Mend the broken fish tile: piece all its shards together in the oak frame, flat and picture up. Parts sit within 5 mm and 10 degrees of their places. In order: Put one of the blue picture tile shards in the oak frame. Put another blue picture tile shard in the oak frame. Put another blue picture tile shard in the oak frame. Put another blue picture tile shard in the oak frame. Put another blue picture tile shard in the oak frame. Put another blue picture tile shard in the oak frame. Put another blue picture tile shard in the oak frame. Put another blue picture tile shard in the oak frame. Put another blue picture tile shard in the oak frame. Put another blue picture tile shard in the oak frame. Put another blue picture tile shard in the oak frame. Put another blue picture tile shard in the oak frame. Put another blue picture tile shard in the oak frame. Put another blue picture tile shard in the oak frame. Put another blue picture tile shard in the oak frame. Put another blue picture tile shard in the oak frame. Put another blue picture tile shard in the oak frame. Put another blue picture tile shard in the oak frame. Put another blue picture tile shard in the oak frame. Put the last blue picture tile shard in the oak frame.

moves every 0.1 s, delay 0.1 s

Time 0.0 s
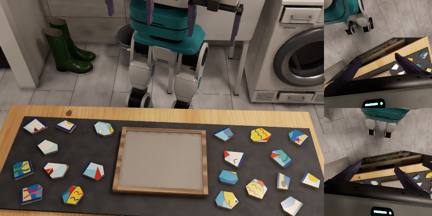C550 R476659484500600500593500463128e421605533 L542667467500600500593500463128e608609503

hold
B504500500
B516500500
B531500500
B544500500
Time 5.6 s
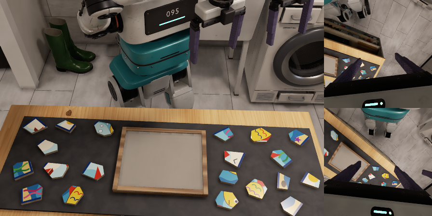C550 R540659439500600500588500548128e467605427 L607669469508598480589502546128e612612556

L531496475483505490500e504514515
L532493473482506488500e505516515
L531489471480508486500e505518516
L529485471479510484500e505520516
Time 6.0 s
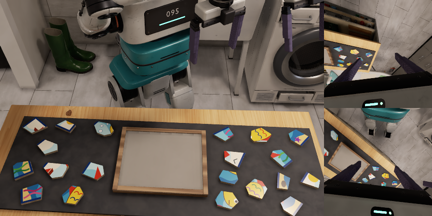C550 R540659439500600500588500548128e467605427 L620668457519587454592499538128e614618563

L524482471479512483500e506523515
L517478471479513481500e506524513
L509474472478515479500e506527512
L499470473477517478500e507530511
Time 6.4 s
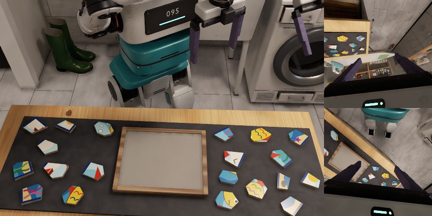C550 R540659439500600500588500548128e467605427 L631660444528561426596485523128e616628569

L487467475477519477500e508533508
L475466479477521476500e507533505
L464465484476522476500e507534503
L453464490475522476500e507533500
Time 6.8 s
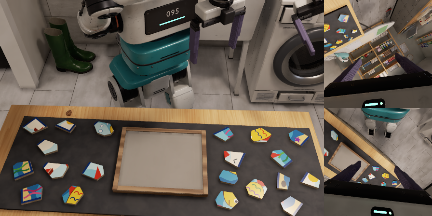C550 R540659439500600500588500548128e467605427 L626646433517523404590457505128e619641572

L445466497475523477500e507533495
L442471504476523479500e508532493
L444476510477523481500
L447484513481523484500
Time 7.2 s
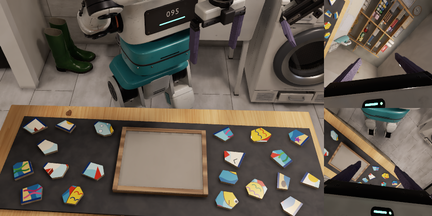C550 R540659439500600500588500548128e467605427 L603631432483484403570429499128e622655571

L455495513486522486500
L462506511492521487500
L467516508497520487500
L470525506501519486500e507508479
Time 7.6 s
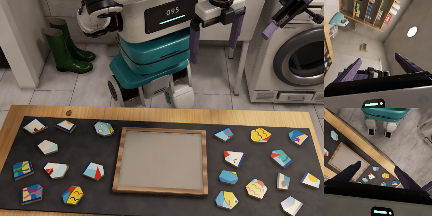C550 R540659439500600500588500548128e467604427 L582628438447472420551414496128e625664564

L472534504505518485500e507502479
L475542504509517483500e506500479
L480549503512515481500e506496478
L487555503515513480500e505494478
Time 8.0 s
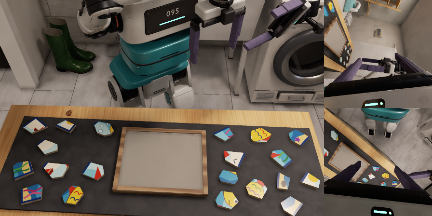C550 R540659439500600500588500548128e467605427 L569643440422492438527406479128e628667555

L496557504517510479500e504493478
L504558504518508477500e504490479
L513557505519505476500e503488479
L522553506520502476500e503484482
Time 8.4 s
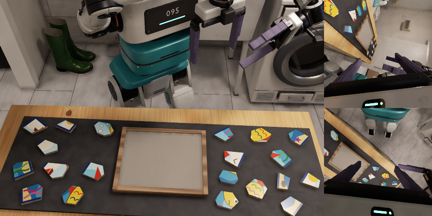C550 R540659439500600500588500548128e467605427 L566668442417532455491412454128e630663545

Re500502500 L530549507519500476500e501482484
L537542508518498476500e500482484
L541534509518496476500e500484487
L544527510517494477500e499484488
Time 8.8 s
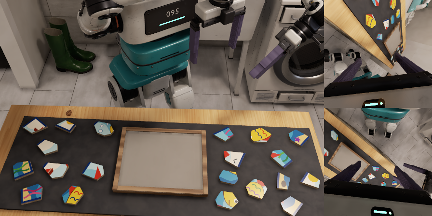C550 R540659439500600500588500548128e467605427 L579690445436571471462437432128e630656538

L545521511515493478500e498482490
L545514512513492480500e498484492
L543507511512491481500e498485493
L539503511510492483500e498487494
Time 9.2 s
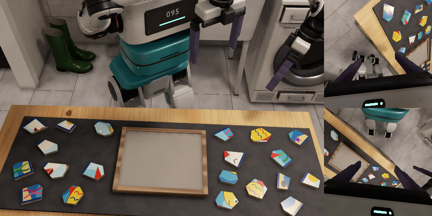C550 R540659439500600500588500548128e467605427 L600699449466593485455470416128e629649533

L535500510509493485500e498489496
L531498510507493487500e498490497
L525497508506494489500e498492497
L519496506504495491500e498493497
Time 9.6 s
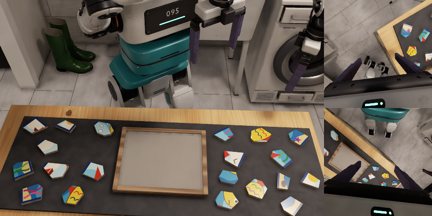C550 R540659439500600500588500548128e467605427 L616700454490599495461492408128e628644531

L514497505503497494500e499495499
L507498503502498497500e499496499
L503500501
L500500500500500499500
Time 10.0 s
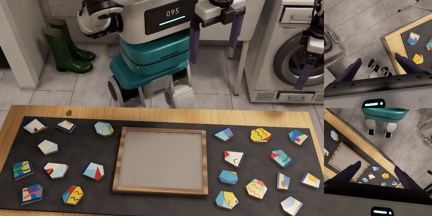C550 R540659439500600500588500548128e467605427 L622698456499600500466500406128e628641530

hold
hold
R489508488500503500460
R476517474500507500460
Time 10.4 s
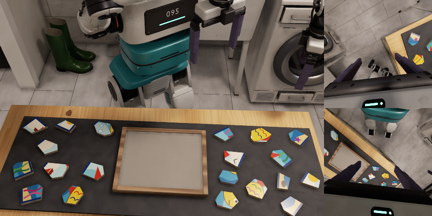C550 R540659439500600500588500548128e467605427 L622698456500600500466500406128e628641530

R462526462500511500460e458511480
R451532456500514500500e448515480
R447532456500515500460e445519482
R446531459500515501461e447520488
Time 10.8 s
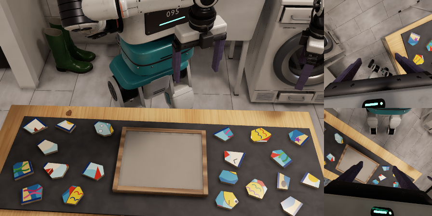C550 R524670424500600500594500533103e449610419 L622699456500600500466500406128e628641530

R446530464500515501500e448521493
R446528468500515501500e449523498
R445526472500515501500e450523503
R445525476499516501500e451525507
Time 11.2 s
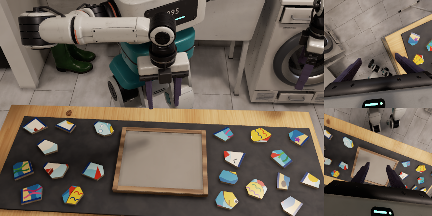C550 R499683407501600500599499510064e424621416 L622699456500600500466500406128e628641530

R444523481499515501500e452526512
R443521485500515501500
R443519490500515501500
R442519494500515501500
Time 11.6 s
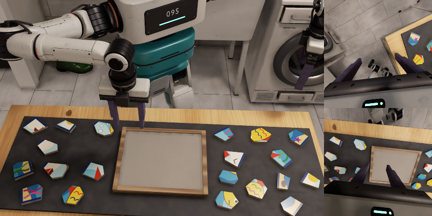C550 R474694399501600500599499486064e402633421 L622699456500600500466500406128e628641530

R442517498500515501500
R441516502500515501500
R440515506500515501500
R440514510500515501500
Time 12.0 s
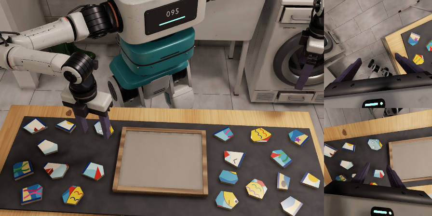C550 R448702398501600500593499464064e384652434 L622698456500600500466500406128e628641530

R440514515500515502500
R439514519500515502500e482534551
R438515524500516501500e483517561
R437515528500515501500e486503567
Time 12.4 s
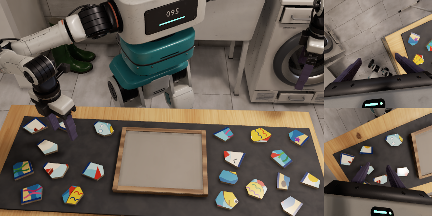C550 R422709405501600500582499443064e374672455 L622698456500600500466500406128e628641530

R443513528500513502500e491492563
R452511525500511502500e496484554
R465508519500508501500e499483541
R477505513500506501500e500485528
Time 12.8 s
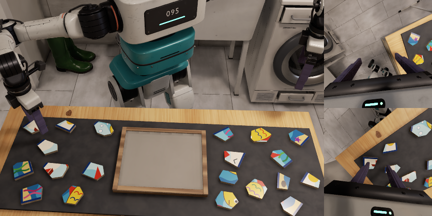C550 R397716417501600500569499427064e370671484 L622698456500600500466500406128e628641530

R487503508e501488513
R494501504e500492507
R498500501500501500500e500495502
R499500500
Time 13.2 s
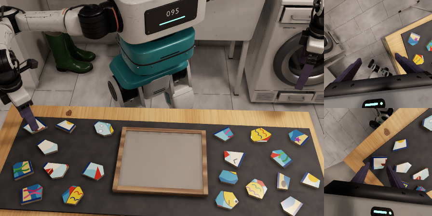C550 R390717422500600500565500424064e370665492 L622699456500600500466500406128e628641530

hold
hold
R501511498500499500500e500492499
R502520497e500488500
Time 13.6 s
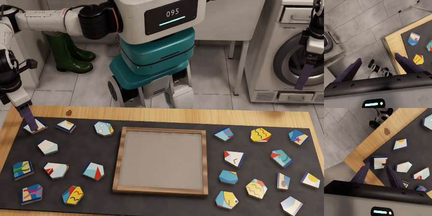C550 R390717422500600500564500423064e370665493 L622698456500600500466500406128e628641530

R501516498e500493500
R500508499500500500482
R500503500
hold
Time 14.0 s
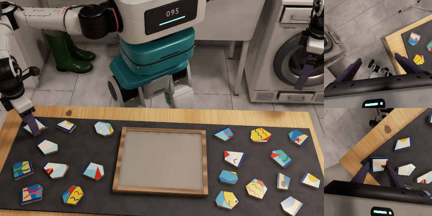C550 R390724421500600501565500424064e370662493 L622699456500600500466500406128e628641530

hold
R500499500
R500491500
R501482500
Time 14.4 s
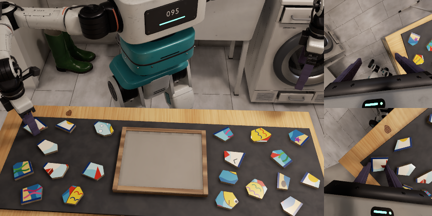C550 R390724421500600500565500424054e370662493 L622698456500600500466500406128e628641530

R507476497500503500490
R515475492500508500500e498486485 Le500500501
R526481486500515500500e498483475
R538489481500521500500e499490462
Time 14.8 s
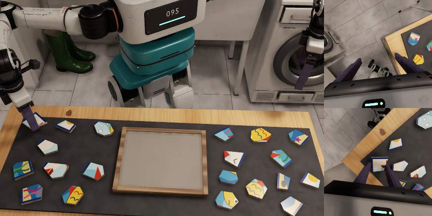C550 R394714419500600500560500420054e369658489 L622698456500600500466500406128e628641530

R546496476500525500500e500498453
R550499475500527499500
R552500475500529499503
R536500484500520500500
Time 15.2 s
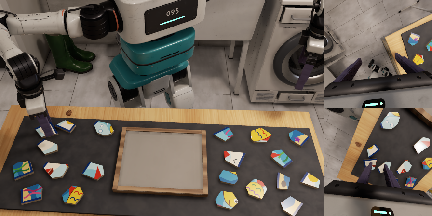C550 R413711409500600501527501404044e370656469 L622698456500600500466500406128e628641530

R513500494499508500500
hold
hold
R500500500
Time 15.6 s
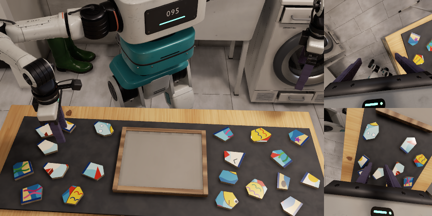C550 R422711405499600500509500400047e372656459 L622698456500600500466500406128e628641530

R498501501500499500518
R488503507500494500500
R476505514500488500500
R467507520500483499500
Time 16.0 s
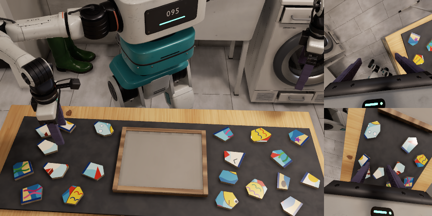C550 R420712406499600500513500401065e371655462 L622699456500600500466500406128e628641530

R464508522500481499500
R470507518500484500500e498502535
R480505512500489501500
R489504506500494501500
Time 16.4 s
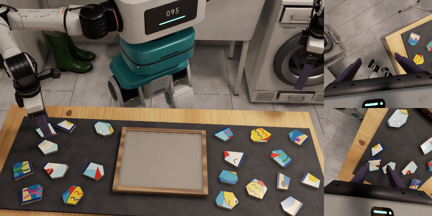C550 R406715415501600500538500407065e369655480 L622698456500600500466500406128e628641530

R495502503
hold
hold
hold
